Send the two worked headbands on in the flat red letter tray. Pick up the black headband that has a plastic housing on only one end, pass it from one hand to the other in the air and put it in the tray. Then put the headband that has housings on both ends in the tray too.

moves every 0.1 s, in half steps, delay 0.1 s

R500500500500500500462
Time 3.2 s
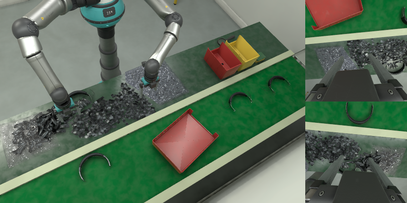C561 R420774368500600501413500450080e394666407 L519771409501600500413501451080e543695469

R491500513500504500500
R477502535498510501500
R458504561495518503500
R441504582495524503500e478448523
R438504590495526503500e486450522
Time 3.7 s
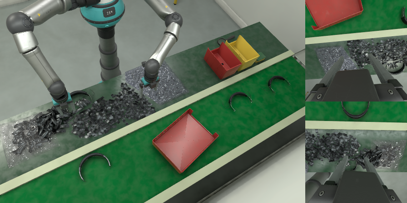C561 R413774377499600498409498459047e390662409 L519771409500600500413501451080e543695469

R442506584495526503500e493458519
R445508581495526503500e490472516
R451512575497524503500e455498523
R457520568496524502500e418524533
R459526563495526503500e406542544
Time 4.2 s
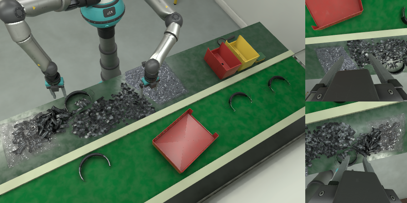C561 R399776397496600494402494479042e384653415 L519771409500600500413500451080e543695469

R461546569492530502500e402570550
R465572576490538502500e397608563
R476590568487540501500
R489600553487538501500
R496604544487536501500
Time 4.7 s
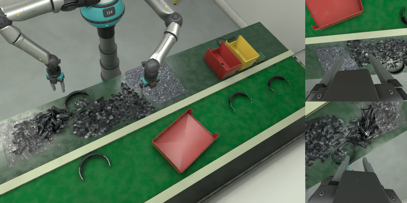C561 R390792416492599488401493511042e357677431 L519771409500600500413500451080e543695469

R503606540489534501500
R506590532491528500500
R505566524493520499500
R502538514496512500500
hold
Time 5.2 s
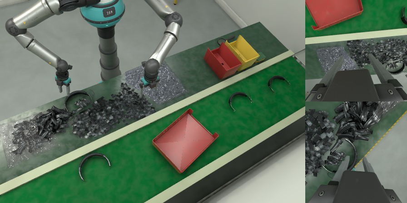C561 R390817425487597481408496540042e352711454 L519771409500600500413501451080e543695469

hold
R500502500
R501518502
R501536502
R499548503497498499500
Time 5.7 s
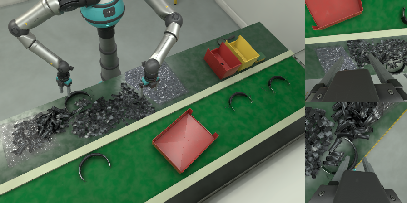C561 R391821426487597481409496540042e353715457 L519771409501600500413501451080e543695469

R497554503
R496548502
R498540496
R498534496
R497528497
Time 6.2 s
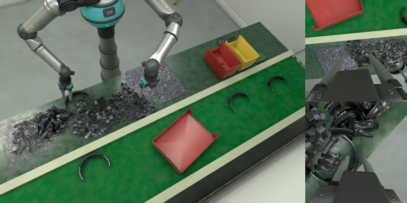C561 R390834426488597480408497540042e358724461 L519771409501600500413501451080e543695469

R497516499
hold
hold
R500500500500500500460
R500500500500500500460
R500500500500500500463
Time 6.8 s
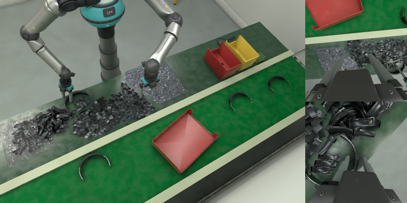C561 R390837425488597480408497540037e360727462 L519771409501600500413501451080e543695469

hold
hold
hold
hold
hold
R501488513 L487502501495508504468
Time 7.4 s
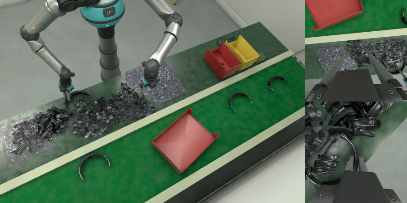C561 R389837425488597480408497540016e360727462 L519771409501600500413501451080e543695469

R505470524 L476502505491518509500
R505442515 L462504509485528511500
R513418499500498500500 L451506507482536513500
R536406477502492499500 L444506508478540515500
R560410463502488499500 L444506508476542515500
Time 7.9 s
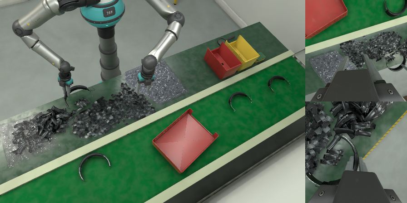C561 R391825428488597479408497539016e355719461 L511772410492599491405489469048e547697473

R585426450502482499500 L442506509473542513500
R598446441502476499500 L442504509472540511500
R606456438502474499500 L442506509471540509500
R606458438500472500500e557548456 L442504509469540510500
R607456440500472500500 L443504511468538508500
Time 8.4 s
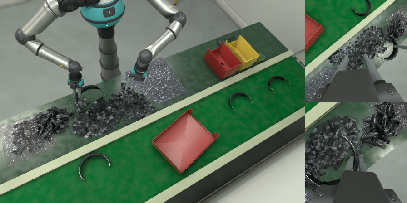C561 R416805413493598479402497519016e360722451 L493773413472592472404476517048e550702480

R606456438499474498500 L442504509467536504500
R606456438499474498500 L442504509464536503500
R604456439500474500500 L442504509464534503500
R601456442500474500500 L447502509466532503500
R594460446497476499500 L453500508468528502500
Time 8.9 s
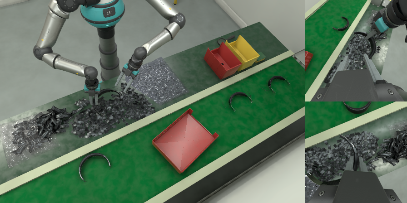C561 R445793397498597478400496494015e381733437 L477774415456578456418484554048e551708486

R573470458497482499500 L463500506474520501500
R548480471499488498500 L474502505482512499500
R525490486499494498500 L488502503491506500500
R506496495 L496500500
L500500500500500500500
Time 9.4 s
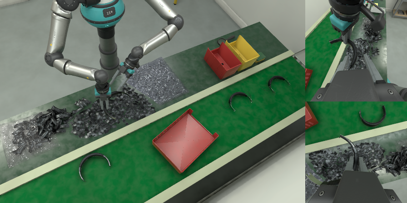C561 R459787388501597477402497481015e396734429 L470775416449570450426495567048e550714489

R498500501500500500500
hold
R500500500
hold
L497510493
L487528482
L479542474
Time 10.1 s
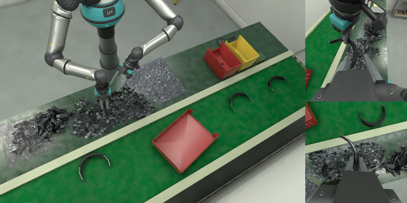C561 R459787388501597476402497481015e396734429 L470775416449570450426495567048e549714488

L478546471e468516469
L478542472e469508466
L480532476e472510473
L486520484e480510485
L493508494e491506495
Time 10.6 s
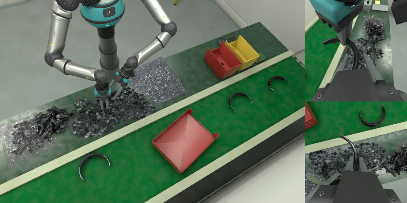C561 R459787388501597476402497481015e396734429 L464786409449570450426495567048e541718480

Le497502499
L500500500
L500500500500500500460
L500500500500500500460
L500500500500500500460
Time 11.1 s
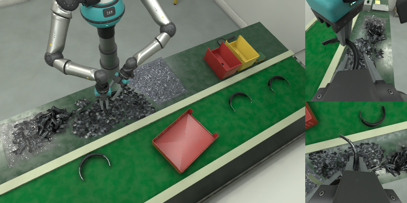C561 R459787388501597476402497481015e396734429 L463787408449570450426495567047e540719479

L500500500500500500462
hold
hold
hold
hold
hold
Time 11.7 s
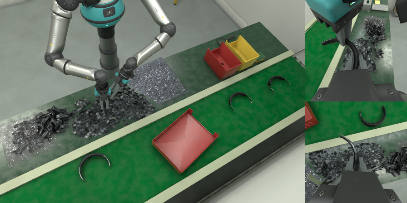C561 R459787388502597476402497481015e396733429 L463787408449570450427495568018e540719479

hold
R500500500500500500527
hold
hold
hold
hold
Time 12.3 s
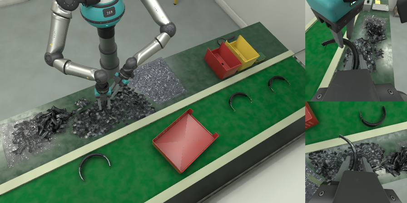C561 R459787388502597476402497481041e396733429 L463787408449570450426495567017e540719479

hold
R499486503
R500464509
R493434510498502501500 L512492497500496500500
R485408507496502502500 L533480491504490498500
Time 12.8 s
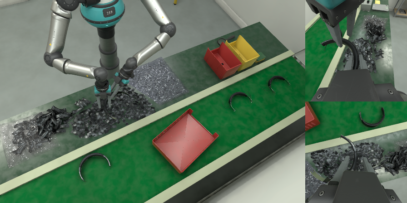C561 R459781390501597476402497481042e396733429 L464787408449570450426495567017e540719479

R472394496491500500538 L559466484507484497500
R454394477485500500500e455448470 L583452475509478496500
R442396465480500500500e440424466 L597444471509472496500
R440396461478500501500e436414472 L603440470508470494500
R441396463478500501500e442422485 L605438469508470494500
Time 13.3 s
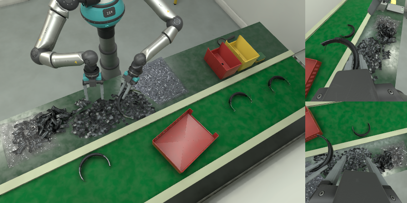C561 R447753385501593463402494482068e386721422 L484776402463575446414493550017e548710482

R441398463478500501500 L607438468507470497500
R440398461480500500500 L607438468505468497500
R439396462480500500500 L605438469505468496500
R439394462478502501500 L605438469503468497500
R439394462477502502500 L607438468500468496500
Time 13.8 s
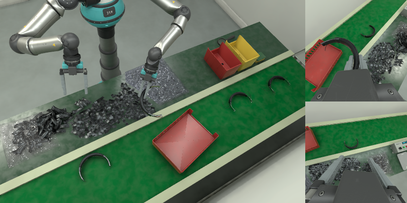C561 R431725375501584445402490484080e371702421 L513759394482580442403495523017e555697485

R441398463478500501500 L605438469500470496500
R445402466480500500500 L605436469498468496500
R453418471482500499500 L606434467497468497500
R466440478487500500500 L607436468497468497500
R479466488 L605436469495468498500
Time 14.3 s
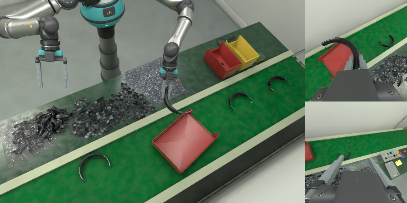C561 R417699367500572431402487486080e360686428 L542741385502579439400497493017e557688487

R493486494496500500500 L605436469492468497500
R499496498 L605436469492470497500
L605436469490470498500
L603438470490470498500
R500502500 L599438472488472497500
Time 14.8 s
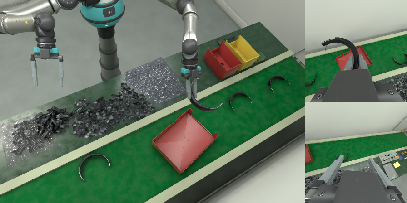C561 R415696366500570429402486486080e358682430 L568726378520575437406497467017e556681483

L581448476490476498500
L560462483492482497500
L534478489495490498500
L515490495
hold
